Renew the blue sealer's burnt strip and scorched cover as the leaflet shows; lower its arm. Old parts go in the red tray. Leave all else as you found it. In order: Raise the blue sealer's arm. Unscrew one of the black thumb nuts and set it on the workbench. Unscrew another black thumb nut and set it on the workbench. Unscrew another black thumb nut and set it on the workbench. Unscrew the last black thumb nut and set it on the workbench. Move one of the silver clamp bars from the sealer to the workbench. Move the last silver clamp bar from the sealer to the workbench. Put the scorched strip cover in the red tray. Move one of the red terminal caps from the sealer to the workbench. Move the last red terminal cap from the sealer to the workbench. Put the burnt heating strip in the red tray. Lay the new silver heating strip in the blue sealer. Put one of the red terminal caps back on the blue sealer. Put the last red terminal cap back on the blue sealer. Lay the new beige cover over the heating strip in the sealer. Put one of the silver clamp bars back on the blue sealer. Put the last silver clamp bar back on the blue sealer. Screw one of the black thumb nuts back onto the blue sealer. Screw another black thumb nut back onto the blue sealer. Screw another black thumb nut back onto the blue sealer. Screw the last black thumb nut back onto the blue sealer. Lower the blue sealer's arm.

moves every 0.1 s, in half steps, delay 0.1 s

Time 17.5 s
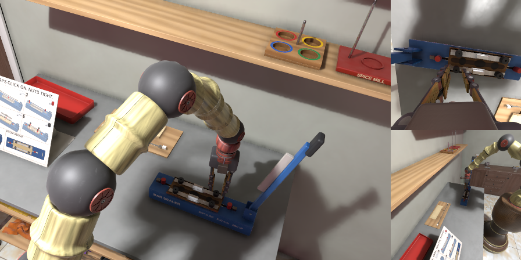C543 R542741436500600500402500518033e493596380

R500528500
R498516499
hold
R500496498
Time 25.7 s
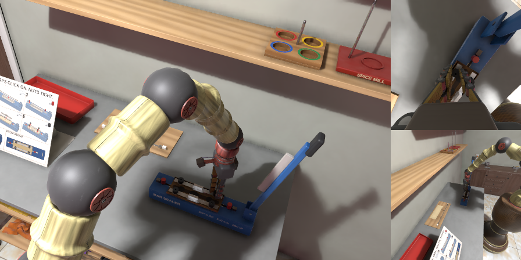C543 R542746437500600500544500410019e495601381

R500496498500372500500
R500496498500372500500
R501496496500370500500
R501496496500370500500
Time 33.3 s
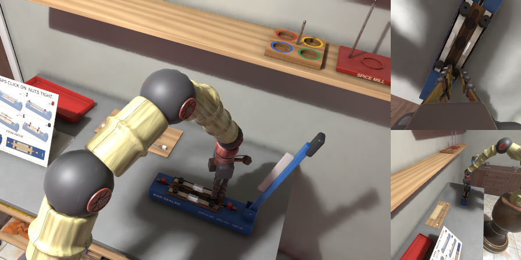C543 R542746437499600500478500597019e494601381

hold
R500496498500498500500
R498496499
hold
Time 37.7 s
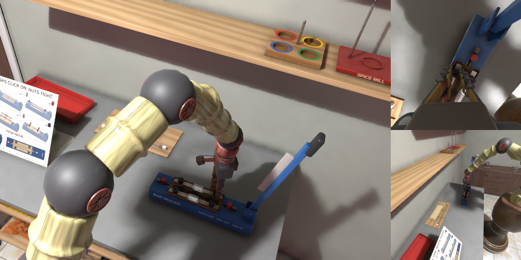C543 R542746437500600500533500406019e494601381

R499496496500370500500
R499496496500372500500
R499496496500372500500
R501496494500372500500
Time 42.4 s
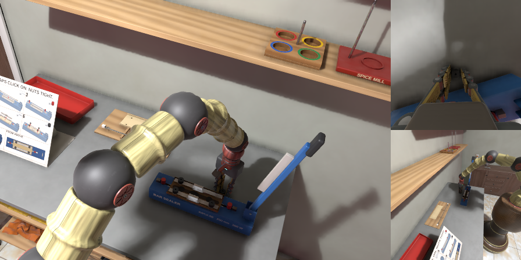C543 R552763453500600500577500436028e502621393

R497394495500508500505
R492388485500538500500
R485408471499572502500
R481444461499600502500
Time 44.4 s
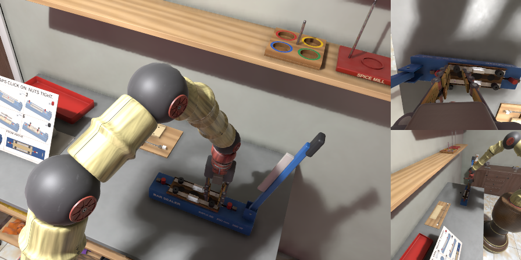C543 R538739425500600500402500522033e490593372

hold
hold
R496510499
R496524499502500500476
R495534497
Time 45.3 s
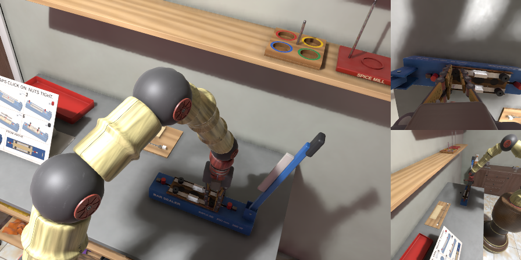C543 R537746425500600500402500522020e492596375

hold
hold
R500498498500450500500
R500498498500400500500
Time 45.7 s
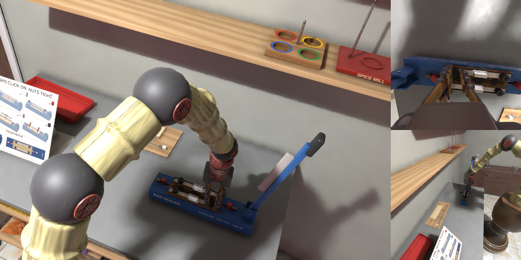C543 R537746425500600500402500520019e492596375

R500498498500372500500
R500498498502372500500
R500498498502372500500
R500498498502370500500
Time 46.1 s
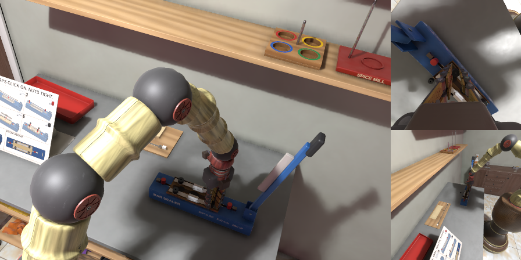C543 R537746425500600500428500431019e492596374

R500498498500370500500
R498498499500372500500
R498498499502372500500
R498498499502370500500
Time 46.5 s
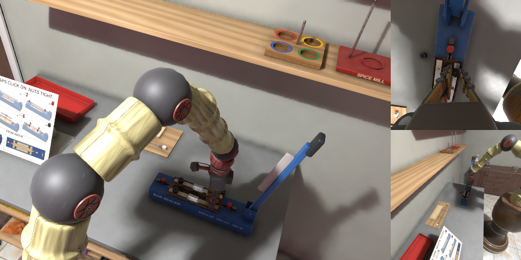C543 R537746425500600500497500400019e492597375

R498498499500370500500
R498498499500372500500
R498498499500372500500
R497498497500370500500
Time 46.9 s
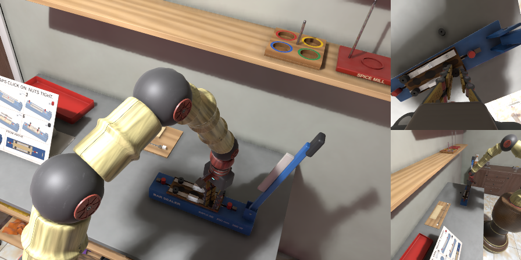C543 R537746425500600500576500435019e492597375

R497498497500370500500
R497498497500372500500
R497498497500372500500
R497498497500372500500
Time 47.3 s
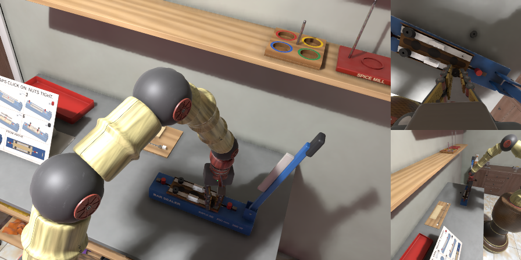C543 R537746425500600500596500529019e492597375

R497498497500370500500
R497498497500370500500
R499498496500370500500
R499498496500374500510
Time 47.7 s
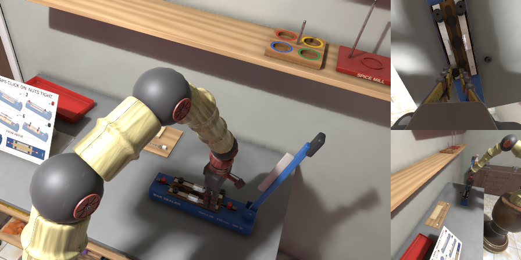C543 R537746425500600500547500588019e492596375

R499498496500384500508
R499498496500400500500
R499498496500438500500
R499498496500474500500
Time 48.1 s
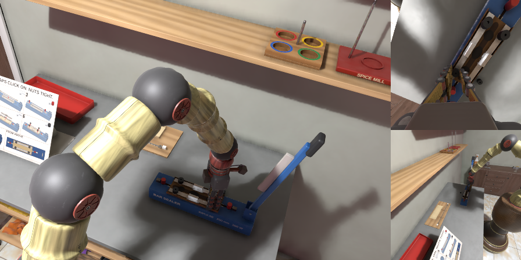C543 R537746425500600500474500596021e492596375

hold
hold
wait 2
R500496498500550500500
R500496498500600500500
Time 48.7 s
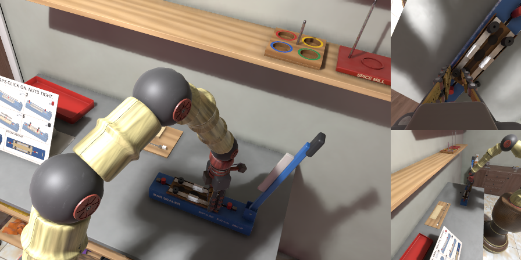C543 R537746425500600500469500595027e492597375

R500496498500628500500
R498496499500628500500
R498496499500628500500
R498498499500628500500
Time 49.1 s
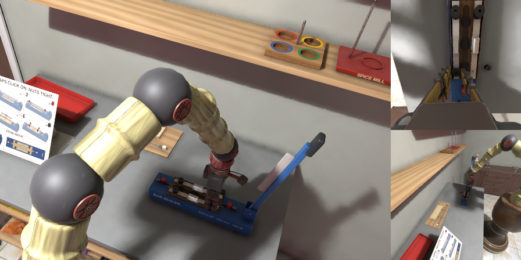C543 R537746425500600500543500590027e492596374

R500498500500630500500
R500498498500630500500
R500496498500628500500
R498496499500628500500
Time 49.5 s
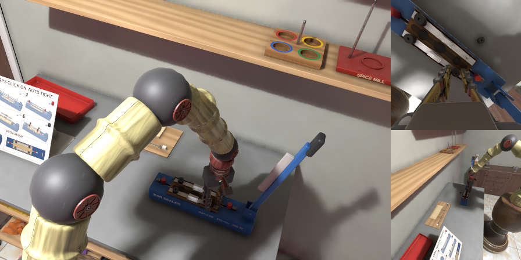C543 R537746425500600500597500523027e492597374

R498496499500628500500
R498496499500630500500
R500496498500630500500
R500496500500628500500
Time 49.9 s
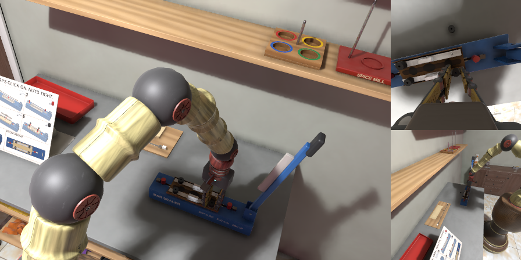C543 R537746425500600500579500439027e492596374

R500498498500628500500
R498498499500628502500
R498496499500630502500
R498496499500630500500
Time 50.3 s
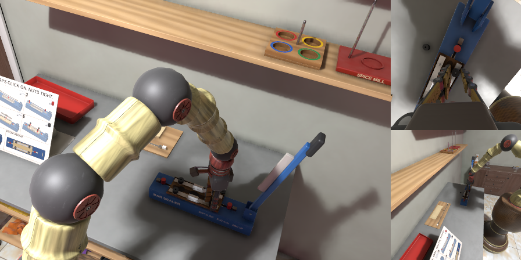C543 R537746425500600500502500400027e492597374

R500496498500628500500
R498498499500628500500
R500496498500628500500
R498496499500626500482
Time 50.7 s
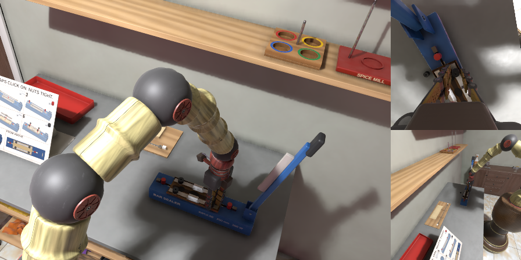C543 R537746425500600500417500445027e492597374

R498496499500616500500
R498496499500600500500
R500498498500562500500
R500498498500526500500
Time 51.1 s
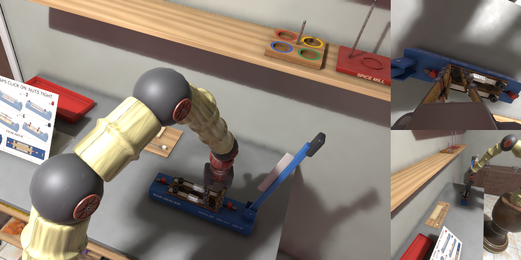C543 R537746425500600500401500517026e492596374

hold
hold
hold
hold
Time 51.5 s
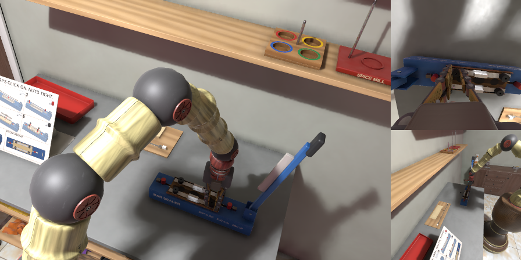C543 R537746425500600500402500522020e492596374

R500496498500450500500
R500496498500400498500
R500496498500372498500
R498496499500372500500
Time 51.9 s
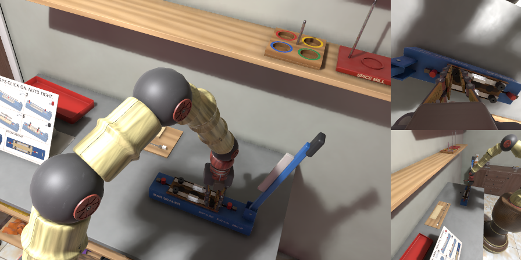C543 R537746425500600500402500479019e492596374

R498496499500372500500
R498496499500372500500
R498496499500372500500
R498496499500372502500
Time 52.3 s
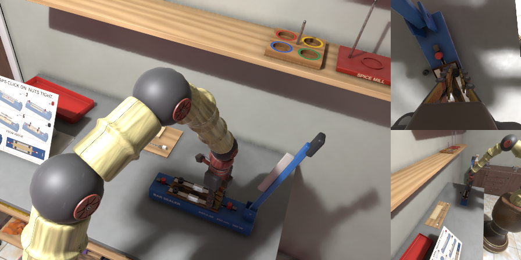C543 R537746425500600500455500411019e491596374

R498496499500370502500
R498496499500370500500
R498496499500370500500
R497496497500372500500
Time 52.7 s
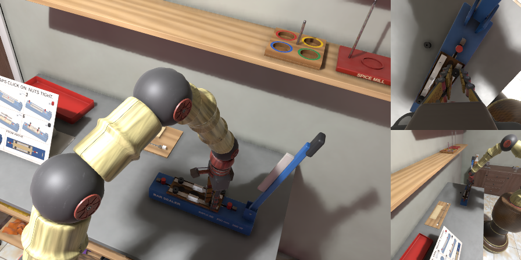C543 R537746425500600500541500409019e492596374

R497496497500372500500
R497496497500372500500
R497496497500370500500
R497496497500370500500
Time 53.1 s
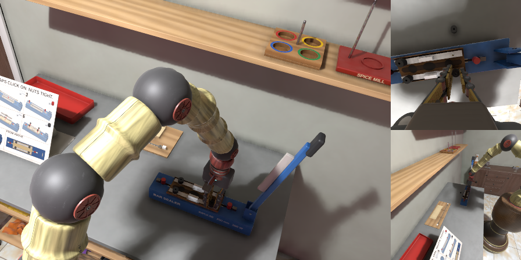C543 R537746425500600500593500464019e492596374

R497496497500372500500
R497496497500372500500
R499496496500370500500
R499496496500370500500
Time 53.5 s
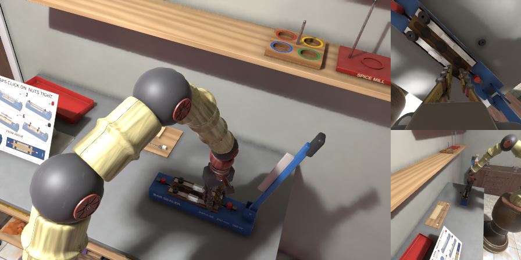C543 R537746425500600501587500549019e492596374

R499496496500372498500
R499496496500374498510
R499496496500382500508
R499496496500400500500
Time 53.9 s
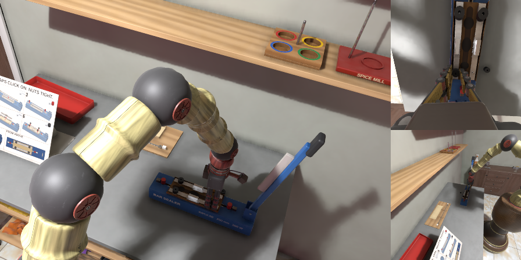C543 R537746425500600500516500599019e491596374

R499496496500438500500
hold
hold
hold
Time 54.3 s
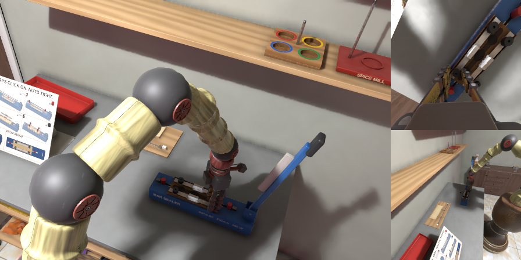C543 R537746425500600500469500595028e492596374

hold
hold
hold
R500496498500548500500
R500498498500598500500
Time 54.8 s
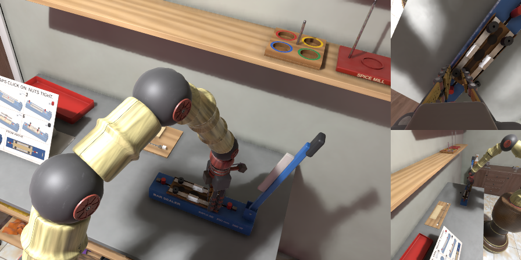C543 R537746425500600500471500596027e492596374

R500498498500626500500
R498498499500628500500
R498496499500630500500
R498496499500630500500
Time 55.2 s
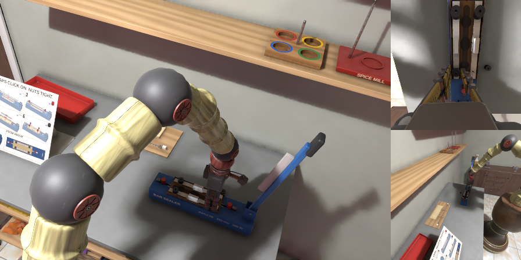C543 R537746425499600500553500585027e492597374

R500496498500628500500
R500496498500628500500
R500496498498628500500
R498496500498630500500
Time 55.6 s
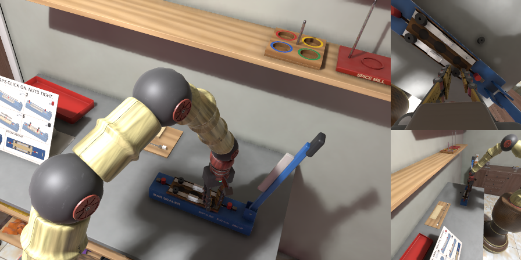C543 R537746425500600501599500512027e492596374

R498498500500630500500
R498498499500630500500
R497496497500628500500
R500496498500628500500
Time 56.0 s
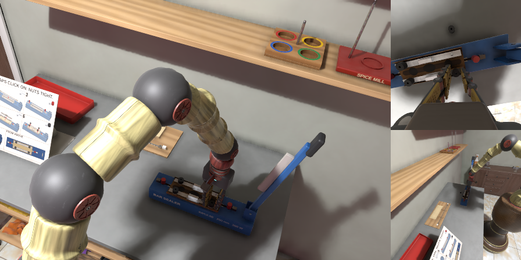C543 R537746425500600500571500430027e492596374

R500496498500628500500
R500498498500628500500
R498496499500628500500
R498496499500630500500
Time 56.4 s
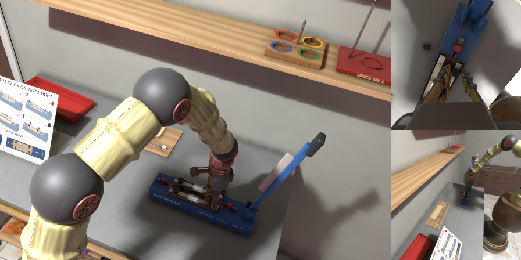C543 R537746425500600500491500400027e492596374

R498496499500630500500
R498496500500628500500
R498498500500628500500
R500496498500626500482
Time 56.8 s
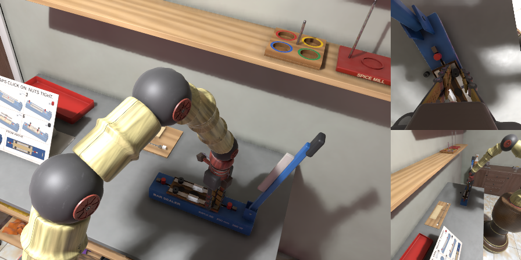C543 R537746425500600500423500436027e492596374

R500498498500618500500
R500496498500600500500
R498496499500562500500
R498496499
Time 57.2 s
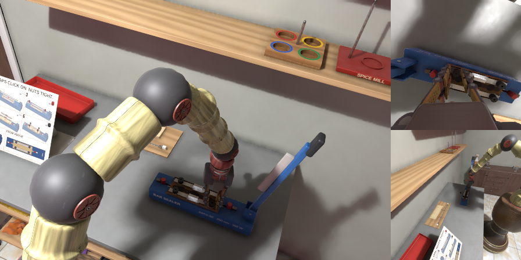C543 R537746425500600500401500511027e492597374

hold
hold
hold
hold
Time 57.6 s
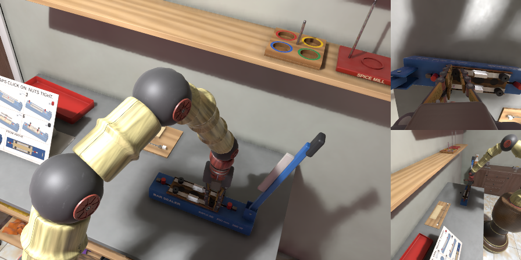C543 R537746425500600500402500521019e492596374

R500496498500452500500
R500496498500402500500
R500496498502374500500
R500496498502372500500
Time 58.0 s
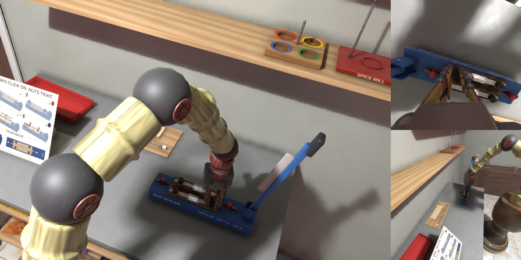C543 R537746425500600500400500490019e492597374

R500496498502370500500
R498496499502370500500
R498496499502372500500
R498496499502372500500
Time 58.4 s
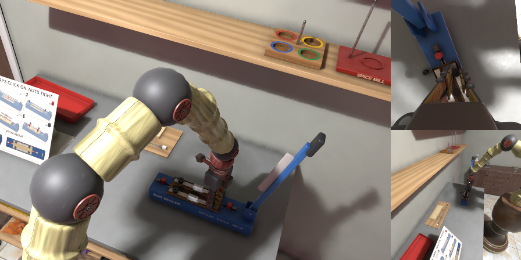C543 R537746425500600500455500411019e492596374

R498496499502370500500
R498496499502370500500
R498496499502372500500
R498496499500372500500
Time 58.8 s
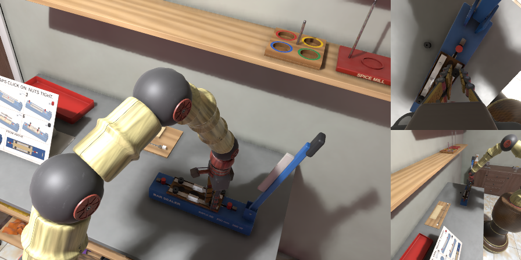C543 R537746425500600500531500405019e492596374

R497496497500370500500
R497496497500370500500
R497496497500372500500
R497496497500372500500
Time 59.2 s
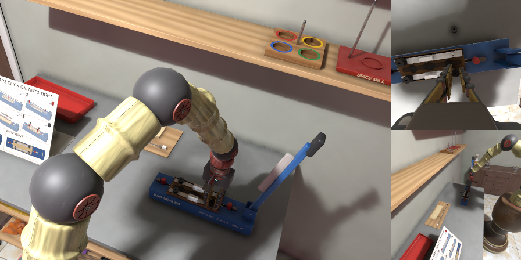C543 R537746425500600500593500464019e491596374

R497496497500370500500
R497496497500370500500
R497496497500372500500
R499496496500372500500
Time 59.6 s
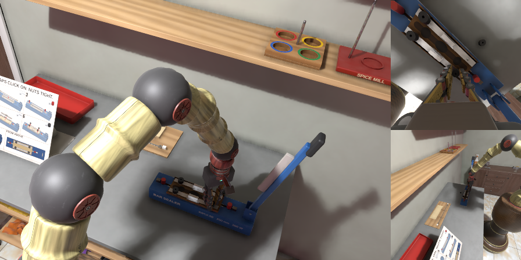C543 R537746425500600500587500550019e491596374

R499496496500370500500
R499496496500372500510
R499496496500382500508
R499496496502400500500
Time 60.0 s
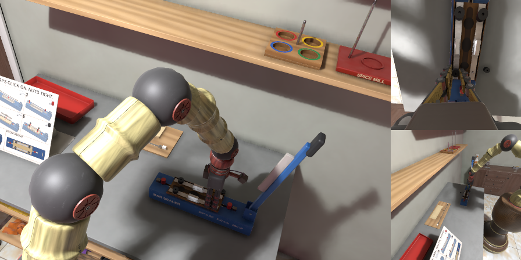C543 R537746425499600500506500600019e491597374

R499496496502438500500
hold
R500498498500496498500
R500498500
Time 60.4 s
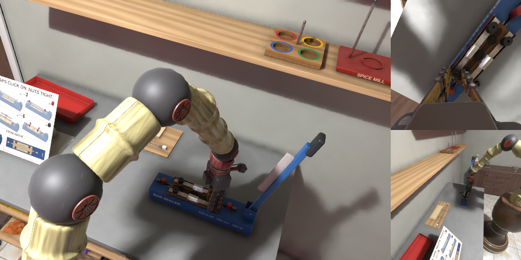C543 R537746425500600501469499595027e491596374

hold
hold
hold
R498496499500550500500
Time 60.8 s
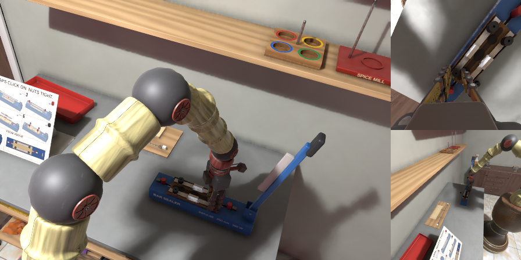C543 R537746425500600500469500595027e491596374

R498496499500600500500
R498496499500626500500
R500496498500628500500
R500498498500628500500
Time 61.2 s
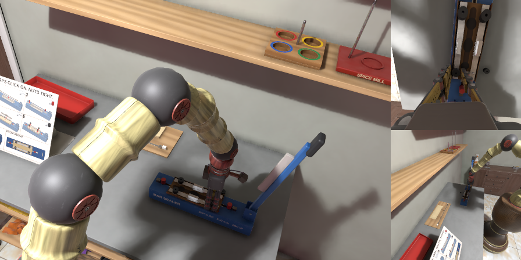C543 R537746425500600500543500590027e491596374

R500498498500630500500
R498498499500630500500
R498496499500630500500
R498496499500628500500
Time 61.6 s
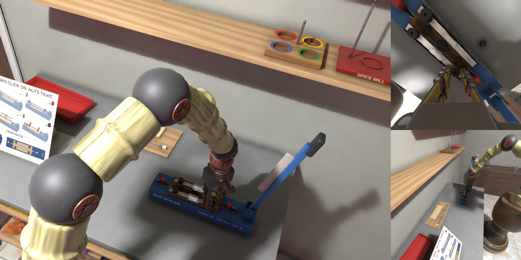C543 R537746425500600500597500522027e491596374

R500496498500628500500
R500496498500628500500
R500496498500630500500
R498496499500630500500
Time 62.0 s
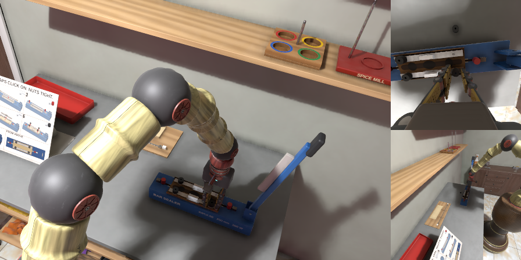C543 R537746425500600500585500448027e491596374

R498498499500628500500
R498498499500628500500
R500498498500628500500
R500496498500630500500
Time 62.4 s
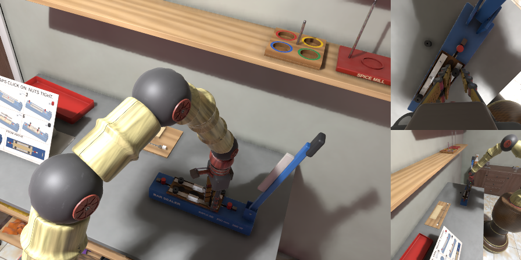C543 R537746425500600500513500401027e491597374

R498496499500630500500
R498496499500630500500
R498496499500626500482
R500496498500616500500
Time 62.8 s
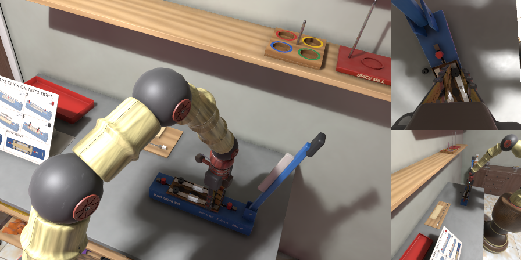C543 R537746425499600500423500436027e492597374

R500498498500600498500
R500498498500562498500
hold
R498496499502504500500
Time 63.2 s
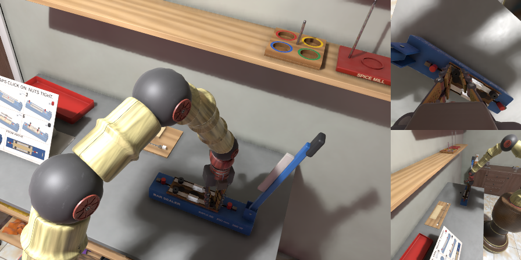C543 R537746425500600500403500478021e491597374

Re514494517
Re513494520
hold
hold
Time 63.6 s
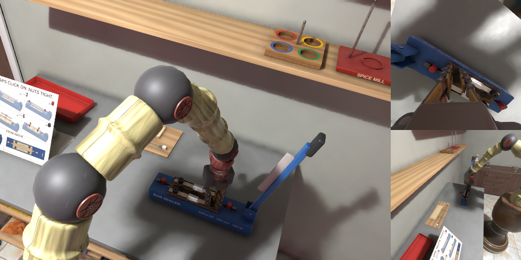C543 R537746425500600500402500478019e492596375

R498496500500450500500
R498496500500400500500
R498496500500372500500
R498496500500372500500
